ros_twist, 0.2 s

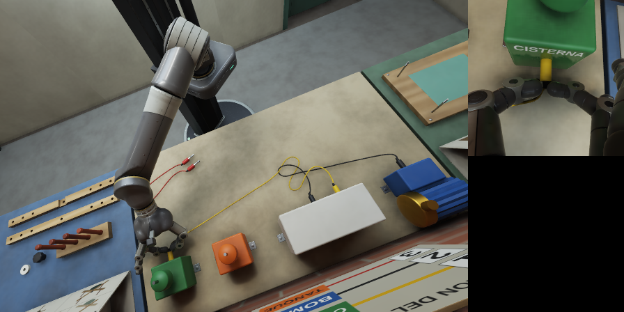R 404 -703 41, 41 -48 -78, -63 -76 14, 5, tips 0 -17 158, 30 99 174, 0 11 157, -30 100 174. Base. Camera 687 -518 761, -33 26 -91, 85 50 -16

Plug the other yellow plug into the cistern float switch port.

twist: {linear: {x: -0.012, y: 0.009, z: 0.001}, angular: {x: 0.00, y: 0.00, z: 0.00}}
gripper: {position: 0.000}
thumb: {thumb_x: 0.000, thumb_y: -0.011, thumb_z: 0.006}
index: {index_x: 0.000, index_y: 0.041, index_z: -0.021}
middle: {middle_x: 0.000, middle_y: 0.018, middle_z: 0.012}
ring: {ring_x: 0.000, ring_y: 0.031, ring_z: -0.019}
cmd_vel: {linear: {x: 0.001, y: 0.000}, angular: {z: 0.00}}
